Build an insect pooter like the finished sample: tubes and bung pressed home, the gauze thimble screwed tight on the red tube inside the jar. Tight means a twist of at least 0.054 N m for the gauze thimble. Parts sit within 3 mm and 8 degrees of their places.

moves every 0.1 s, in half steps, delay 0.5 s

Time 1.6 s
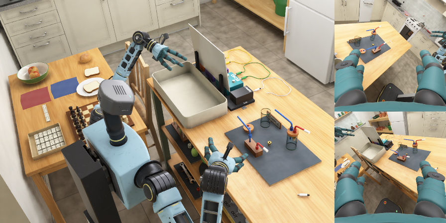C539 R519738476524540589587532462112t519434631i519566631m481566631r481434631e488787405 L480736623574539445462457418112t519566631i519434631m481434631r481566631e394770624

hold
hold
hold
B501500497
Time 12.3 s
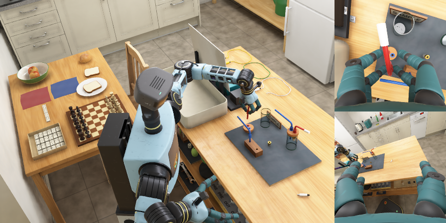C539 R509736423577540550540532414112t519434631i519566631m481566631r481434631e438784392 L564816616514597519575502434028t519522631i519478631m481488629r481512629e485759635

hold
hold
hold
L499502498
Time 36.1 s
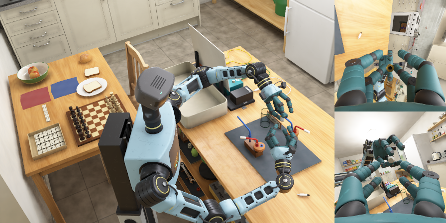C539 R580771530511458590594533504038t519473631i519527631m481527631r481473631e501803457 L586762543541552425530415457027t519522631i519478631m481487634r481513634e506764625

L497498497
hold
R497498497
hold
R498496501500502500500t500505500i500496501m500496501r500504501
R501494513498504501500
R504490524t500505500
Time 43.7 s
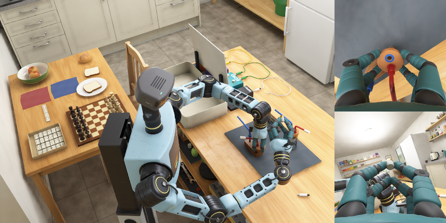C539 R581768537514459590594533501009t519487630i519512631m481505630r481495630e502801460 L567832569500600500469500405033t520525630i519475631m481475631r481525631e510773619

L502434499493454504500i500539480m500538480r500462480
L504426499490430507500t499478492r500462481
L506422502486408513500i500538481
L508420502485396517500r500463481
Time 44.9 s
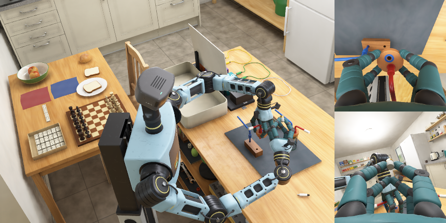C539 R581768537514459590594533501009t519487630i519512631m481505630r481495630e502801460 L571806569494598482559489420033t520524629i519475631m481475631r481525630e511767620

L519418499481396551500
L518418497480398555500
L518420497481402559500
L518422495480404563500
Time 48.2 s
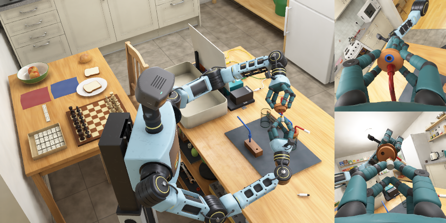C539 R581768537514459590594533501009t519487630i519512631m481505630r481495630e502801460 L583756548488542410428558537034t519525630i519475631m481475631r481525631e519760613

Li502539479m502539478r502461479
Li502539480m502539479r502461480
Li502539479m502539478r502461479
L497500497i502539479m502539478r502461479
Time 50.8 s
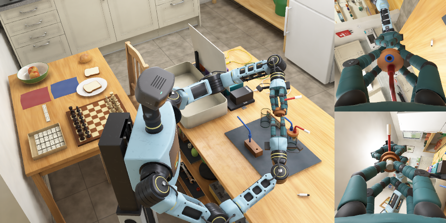C539 R578764536515459590494591542009t518487630i519512631m481505630r481495630e503801450 L582760547487541410551581530034t519525630i519475630m481476630r481525630e519767612

R517490492519444624500 L510502494485558371500i502539479m502539478r502461479
R518494495519442624500 L510498493483558370500i502539479m502539478r502461479
R518498497519442624500 L509496492483558370500i502539479m502539478r502461479
R517502499519444624500 L509494492484558373500i502539479m502539478r502461479
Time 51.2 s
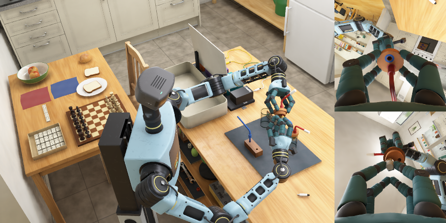C539 R580761534514459590418547534009t519487630i519512631m481505630r481495630e506797445 L583761547487541410599515493034t519525630i519475630m481476630r481525630e521769609

R516506501519444624500 L507492491484558373500i502539479m502539478r502461479
R514508502519444624500 L505490491483558370500i502539479m502539478r502461479
R512512503519444624500 L501488490483558370500i502539479m502539478r502461479
R509514505519444624500 L499488489483558370500i502540479m502539478r502460479
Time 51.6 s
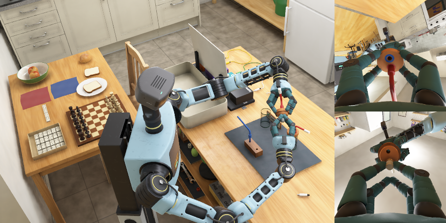C539 R583760533514459590403476504009t518487630i519512630m481505630r481495630e510791443 L585761547487541410574444464034t519525630i519475630m481476630r481525630e523771606

R504516507519444624500 L496486491482558372500i502540479m502540478r502460479
R500518508519444624500 L494486490482558372500i502540479m502540478r502460479
R495518509519444624500 L492488491482558372500i502539479m502540478r502460479
R491518508519444624500 L490490491483558370500i502539479m502539478r502460479
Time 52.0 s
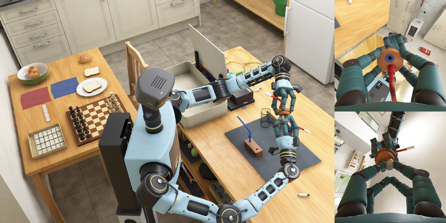C539 R586762533514459590439424475009t518487630i519512630m481505630r481495630e513786443 L586760546487542410512411457034t519525630i519475630m481476630r481525630e525771603

R489516509518444626500 L488490492483558370500i502540479m502539478r502460479
R483514510518444626500 L485492494484560373500i502540479m502539478r502460479
R481510507517448615500 L485494496486554382500i502540479m502540478r502460479e504514487
R482506505516456596500 L487496496487546401500i502539479m502540478r502460479
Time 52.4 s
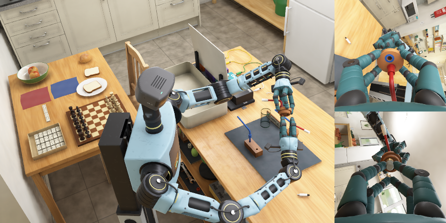C539 R587765535514459590515411457009t518487630i519512630m481505630r481495630e515783443 L586758545487542410436427475034t519525630i519475630m481476630r481525631e526772601

R486502504511468570500 L489498495489534428500i502539479m502540478r502460479
R491500502 L493498496495520459500i502540479m502540478r502460479
Li502540479m502539478r502460479
Li502539479m502539478r502460479
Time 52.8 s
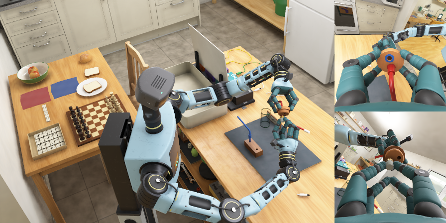C539 R585768536514459590580451465009t518487630i519512630m481505630r481495630e515781442 L585757545488542410401489509034t519525630i519475630m481476630r481525631e526773600

R496498501500500500500 Li502539479m502539478r502460479
Li502539479m502540478r502460479
Rt500511496i499484493m500486492r500514492 Li502540479m502540478r502460479
R496498499t500504499i500494498m500495498r500505498 Li502540479m502540478r502460479
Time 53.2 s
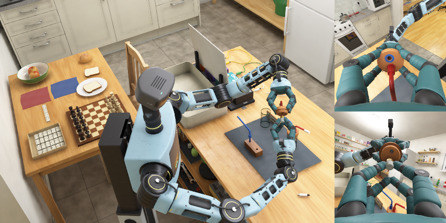C539 R584768537514459590595480476009t518487630i519512630m481505630r481495630e515781441 L584757545488542410405521523034t519525630i519475630m481476630r481525631e526775599

Rt500499500i500501500m500501500r500499500 L495500495i502540479m502540477r502460479
R497498497t500497500i500503500m500503500r500497500 L496500493i502539479m502539477r502460479
R497498497499502496500t500495500i500505500m500505500r500495500 L496500493499498504500i502539479m502539477r502460478
R499496496496510478500t500491500i500508500m500512500r500488500 L498498493502490521500i502540479m502540477r502460479
R504496495494520455500t500494500i500506500 L501498496504480543500i502540479m502540477r502460479
R507492491490534426500t500498500m500509500r500491500 L504500499509466571500i502540479m502540477r502460478
R511490491486544404500i500501500 L506500500512456595500i502540479m502540477r502460478
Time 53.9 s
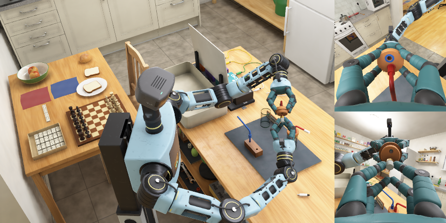C539 R584769537514459590595481476012t518485631i519513631m481507630r481493630e515781441 L584757545488542410405522523034t519525630i519475630m481476630r481525631e526775599

R509486490483550391500 L506502500515450608500i503540479m502540477r503460478
R507484490483552385500m500502501r500498501 L506504500515446615500i503540479m502540477r503460478
R503482488483552383500 L504506499515446615500i503540478m502540477r503460478
R501482488481554382500 L504506501515446616500i503540478m502540477r503460478
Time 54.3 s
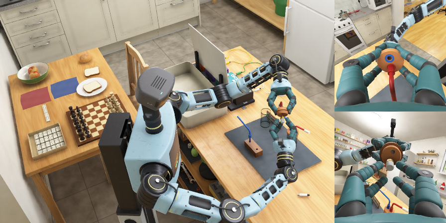C539 R584768536514459590589466470026t518478631i519520631m481517630r481483630e515781442 L584757544488542410402506516034t519525630i519475630m481476630r481525631e526774599

R497480489483554385500 L501506502515446616500i503540479m503540477r503460478
R493478488483554385500 L499508502517446617500i503540479m503540477r503460478
R489480488483552383500 L497508503517446615500i503540479m503540477r503460478
R486482490481552382500 L495510503517446615500i503540479m503540477r503460478
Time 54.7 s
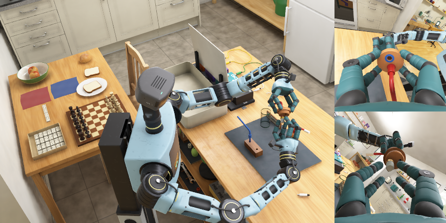C539 R586766535514459590540419457026t518479631i519521631m481520631r481480631e515783443 L586758544488542410416447487034t519525630i519475630m481476630r481525631e526772600

R483484493481554382500 L493508502515446616500i503540479m503540477r503460478
R481486495483554383500 L491508504515444616500i503540479m503540477r503460478
R478488496483552383500 L489506503515446616500i503540479m503540477r503460478e493502510
R476490497483552383500 L487506502517446617500i503540479m503540477r503460478
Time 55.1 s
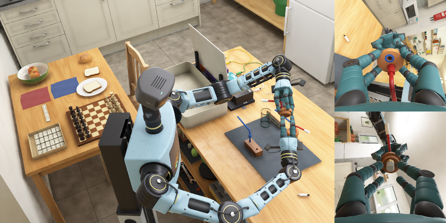C539 R586763534514459590467412465025t518479631i519521631m481521631r481479631e513786443 L587759545487542410476411462034t519525630i519475630m481476630r481525630e525771602

R475494499483552383500 L487502501515446616500i503540479m503540477r503460478
R477500500483554383500 L485502500517446617500i503540479m503540477r503460478
R479504502483554383500 L485498500515446616500i503540479m503540477r503460478
R478506504484552387500 L485498500515448615500i503540479m503540477r503460478
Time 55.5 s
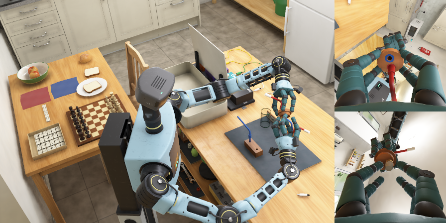C539 R584761533514459590412454493025t518479631i519521631m481521631r481479631e511790442 L586761546488542410549424458034t519525630i519475630m481476630r481525630e523771605

R482506503485544400500 L486496498513454599500i503540479m503540477r503460478
R487506502488536420500 L488496497511464580500i503540479m503540477r503460478
R491504502493522450500 L492496498507478550500i503540479m503540477r503460478
Li503540479m503540477r503460478
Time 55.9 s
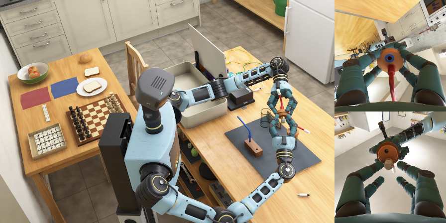C539 R581760533514459590405521524025t518479631i519521631m481521631r481479631e507795444 L584762546488542410595479477034t519525630i519475630m481476630r481525630e522771608

R496500499500504492500 Li503540479m503540477r503460478
Li503540479m503540477r503460478
R497498497 L497498497500500500500t498477492i503540479m503540477r503460478
Li503540479m503540477r503460478
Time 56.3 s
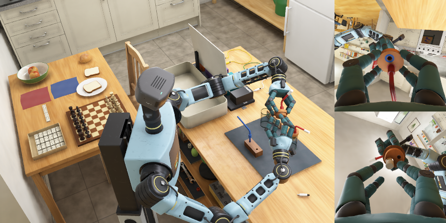C539 R578761534514459590439568540025t518479631i519521631m481521631r481479631e505799447 L583762546488542410594534503034t519525630i519475630m481476630r481525631e520769610

R497500495t500504501i500495501m500494500r500506500 Lt498479494i503537482m503537480r503463481
R498504491i500495501 Lt499481495i503534484m503535482r503465483
R498506491t500504500i500495500m500494500r500506500 Lt499482495i503532485m503533483r503467484
Rt500506500i500494500m500494500r500506500 Lt499483496i503531487m503532485r503468486
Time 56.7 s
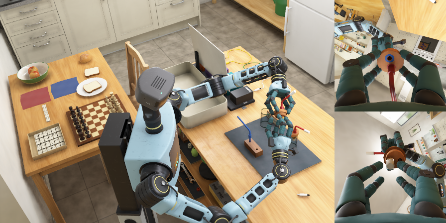C539 R578762534514459590445572542025t518479631i519521631m481521631r481479631e505799447 L583761546487542410592540505034t519525630i519475630m481476630r481525631e520769610

Rt500506500i500494500m500494500r500506500 L496498499500498500500t499483495i503530487m503531485r503469486
Ri500494500m500494500r500506500 Li503529488m503530486r503469487
Rt500499500i500499500m500494500r500506500 Lt499484495i503529488m503529486r503470487
Rt500499499i500499499m500494500r500506500 L497498497500500500500i503528489m503529487r503470488
Rt500502499i500496499m500496500r500504500 Lt499484496i503528489m503529487r503470488
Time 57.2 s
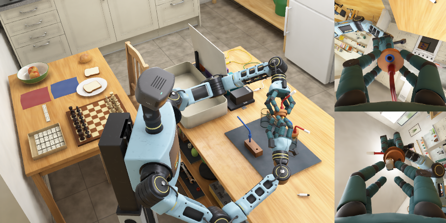C539 R578763533514459590445572542016t518484631i519515631m481515631r481485631e504799447 L583762546487542410592540505034t519526630i519475630m481476630r481526631e520769610

Rt500511496i500486494m500490495r500510495 Li503528489m503528487r503470488
R499496496500496508500t500518492i500476488m500481488r500519488 L497498497499506489500i503528489m503528487r503471488
R499496496502490521500t500522490i500470483m500474483r500526483 L499498498497514468500i503527489m503528488r503471488
R502494494505482541500m500476484r500524484 L502500499492526441500i503527489m503528488r503471488
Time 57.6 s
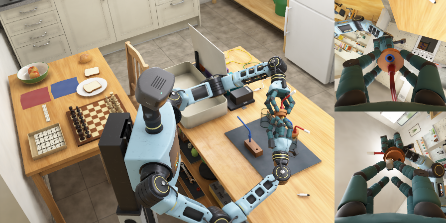C539 R578763533514459590445572542013t518484632i519513632m481508631r481492631e504799447 L583761547488542410591540506034t519526630i519475630m481476630r481526631e520769610

R506494493510474559500i500470483 L505500497489540414500i503527489m503528488r503471488
R508492494513468572500 L507500498486548396500i503527489m503528488r503471488
R510492493513464579500 L509498496484552387500i503527489m503528488r503471488
R510494493512462580500 L507496496485554384500i503527489m503528488r503471488
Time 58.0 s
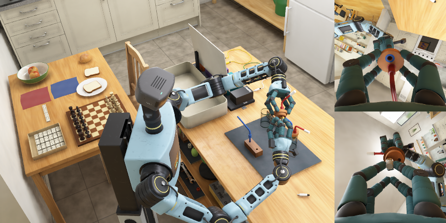C539 R579762533514459590438568540009t518487631i519512631m481505630r481495630e505799446 L583762546488542410595530501035t519526631i519475630m481476630r481526631e520769610

R510496493512462582500 L508494494483554383500i503527489m503528488r503471488
R510498494512462582500 L506492493483554383500i503527489m503528488r503471488
R512500495512464582500 L504490493483554383500i503527489m503528488r503471488
R511502497511464580500 L502488492483554383500i504527489m503528488r503471488
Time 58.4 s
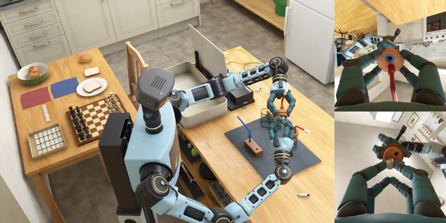C539 R580761532514459590413539531008t518487631i519512631m481505630r481495630e507796445 L584762546488542410595480478035t519526631i519475630m481476630r481526631e522771607

R511504499511464580500 L500488494483554383500i504527489m503528488r503471488
R511506499512464580500 L498486493483554383500i504527489m503528488r503471488
R511508499512464582500 L496486493483554383500i504527489m503528488r503471488
R508510500512464582500 L494486492483554383500i504527489m503528488r503471488
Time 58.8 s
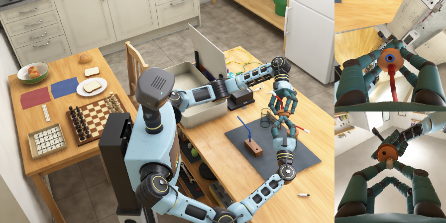C539 R583761532514459590401491511008t518487631i519512632m481505630r481495630e509793443 L586761546487542410550425458035t519526631i519475630m481476630r481526631e524771604

R508510500510464582500 L491486493483554383500i504527489m503528487r503471488
R508512500512464580500 L490488493483554383500i504527489m503528487r503471488
R506512502512464580500 L489488495483554383500i504527489m503528487r504471488
R503514503512464580500 L487490496485554384500i504527489m503528488r504471488
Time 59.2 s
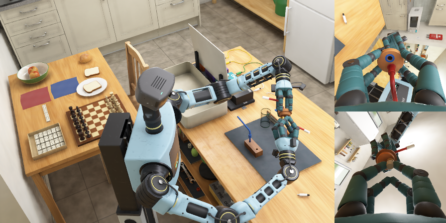C539 R585762532514459590416447488008t518488631i519512632m481505630r481495630e511789443 L587760545487542410477411461034t519526631i519475630m481476630r481526631e525771601

R501512502511462580500 L487492496485554384500i504527489m503528488r504471488e504510487
R499512504510466576500 L486494498486550394500i504527489m503528488r504471488e504510487
R498512501509470563500 L486496498488542409500i504527489m503528488r504471488
R498508501506480545500 L490496499491530435500i504527489m503528488r504471488
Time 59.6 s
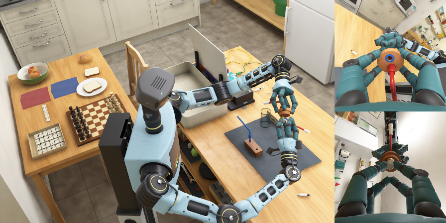C539 R587764532514458590461414467008t518488631i519512632m481505630r481495630e513787443 L586758544488542410412453490034t519526631i519475630m481475630r481526631e526773600

L492496498494518463500i504527489m503528488r504471488
R496502499 Li504527489m503528488r504471488
Li504527489m503528488r504471488
R497500497500500500500 Li504527489m503528488r504471488
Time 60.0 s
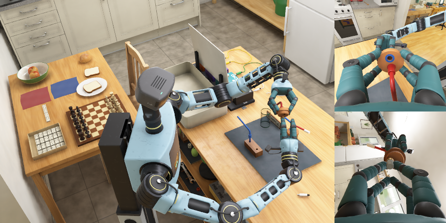C539 R587766533514459590506410458008t518488631i519512632m481505630r481495630e514785443 L584757544488542410402511518034t519526631i519475630m481476630r481526631e526775599

Li504527489m503528488r504471488
R496502499499498502500 Li504527489m503528488r504471488
R494504498501492517500 Li504527489m503528488r504471488
R494506500504484537500t500518492i500469482 Li504527489m504528488r504471488
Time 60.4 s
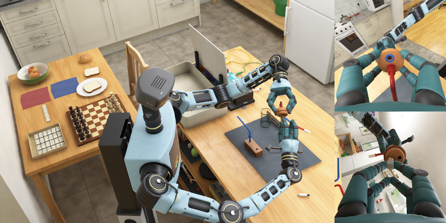C539 R587766533514459590514411457008t518488631i519512632m481505630r481495630e514784443 L584757544488542410405522523034t519526631i519475630m481476630r481526631e525775599

R491510502510472561500 Lt499484495i504527489m504528488r504471488
R490512506512464580500 Li504527489m504528488r504471488
R488512505514458591500 Li504527489m504528488r504471488
R484512506514456596500 Li504527489m504528488r504471488
R484510504511460584500 Li504527489m504528488r504471488
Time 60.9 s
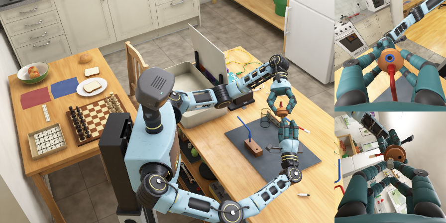C539 R587766534514459590520412457008t518488631i519512632m481505630r481495630e514784443 L584757544488542410405522523034t519526631i519475630m481476630r481526631e525775599

R487508502509468569500 Li504527489m504528488r504471488
R490504499506480543500 Li504527489m504528488r504471488
Li504527489m504528488r504471488
Li504527489m504528488r504471488
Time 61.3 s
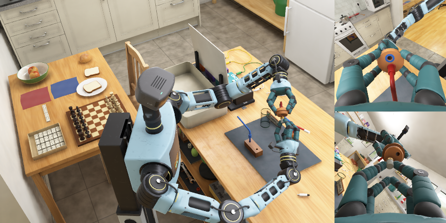C539 R586768535514459590565435460009t518487631i519512632m481505630r481495630e514783442 L584757544488542410405522523034t519526631i519475630m481476630r481526631e525775599

Li504527489m504528488r504471488
Li504527489m504528489r504471488
Li504527489m504528489r504471488
R496498499t500510496i500483492m500487493r500513493 Li504527489m504528489r504471488
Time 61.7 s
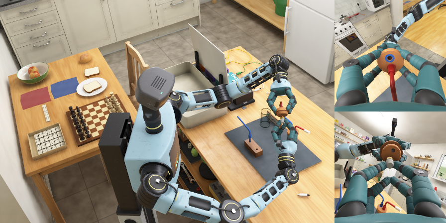C539 R585769535514459590590467471008t518487631i519511632m481505630r481495630e515782441 L584757544488542410405522523034t519526631i519475630m481476630r481526631e525775599

Rt500499500i500499500m500501500r500501500 L498498501i504527489m504528489r504471488
R496498501t500498500i500502500m500502500r500498500 L498496501i504527489m504528489r504471488
Rt500496500i500504500m500504500r500496500 Li504527489m504527489r504471488
R495498496t500490500i500510499m500512500r500487500 L497494503i504527490m504527489r504471488
R493502488t501485500i500517498m500519500r500480500e502494494 L497492510i504527489m504527489r504471488
R493508475t501489500i500513499 L499488527504498501500i504527489m504528489r504471488
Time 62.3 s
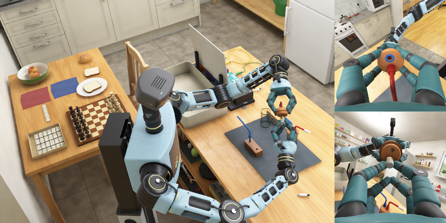C539 R585769535514459590590468471009t518487631i519512632m481506630r481494630e515782441 L584757544488541410405522523034t519526631i519475630m481476630r481526631e525775599

R492514462i500508500m500512501 L501482546508496502500i504527489m504528489r504471488
R490518454t500499500i500502500m500506500r500494500 L503482571517490505500i504527489m504527489r504471488
R490520449 L504490597529482508500i504527489m504527489r504471488e488440549
R488520447 L503506615542474514500i504527489m504527489r504471488e474436561
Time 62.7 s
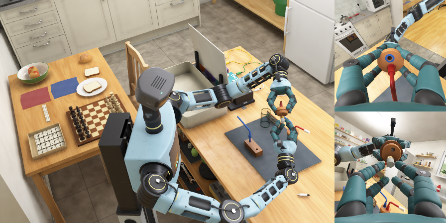C539 R584770535514459590590468471028t518477631i519521632m481516631r481484631e515782441 L584756545488541410405522523034t519526631i519475630m481476630r481526631e526775599

R488520449 L498528630551466517500i504527489m504527489r504471488e466436569
R490518456 L497548634557462518500i504527489m504527489r504471488e457448563
R491514464 L495562634560462517500i504527489m504527489r504471488e457458554
R494508476 L494574629560462517500i504527489m504527489r504471488e463472543
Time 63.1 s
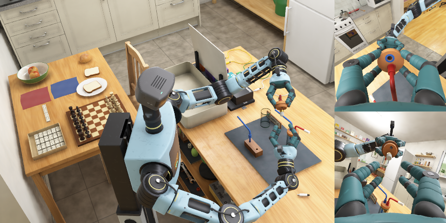C539 R583773527514459590590468471041t518472631i519528631m481528631r481472631e513783435 L585755558492551414403516519034t519526631i519475630m481476630r481526631e525769603

L494582625558462516500i504527489m504527489r504471488
L493588621558462516500i504527489m504527489r504471488
R497500497 L494594615558464514500i504527489m504527489r504471488
L495602607558464514500i504527489m504527489r504471488
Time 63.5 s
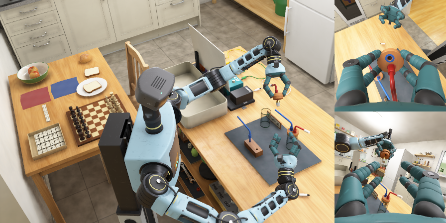C539 R582776520514459590590468471041t518472631i519528631m481528631r481472631e511784430 L586764582502576435400503500034t519526631i519475630m481476630r481526631e518759615

L495610596560464515500i504527489m504527489r504471488
L496612580556466514500i504527489m504527489r504471488
L495610561549472510500i504527489m504527489r504471488
L495594538538480507500i504527489m504527489r504471488
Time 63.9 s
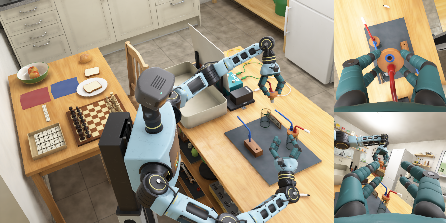C539 R582777520514459590590468471041t518472631i519528631m481528631r481472631e510784429 L585777601505591459402497481034t519526631i519475630m481476630r481526631e512758621

L496572520524488505500i504527489m504527489r504471488
L496544507512494501500i504527489m504527489r504471488
Li504527489m504527489r504471488
L497506497i504527489m504527489r504471488
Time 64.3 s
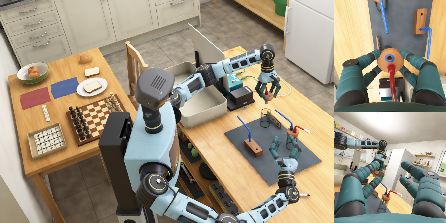C539 R582777520514459590590468471041t518472631i519528631m481528631r481472631e510784429 L585796617502600491408498461034t519526631i519475630m481476630r481526631e509761623

Li504527489m504527489r504471488
Li504527490m504527490r504471488
Li504527490m504527490r504471488
Li504527490m504527490r504471488
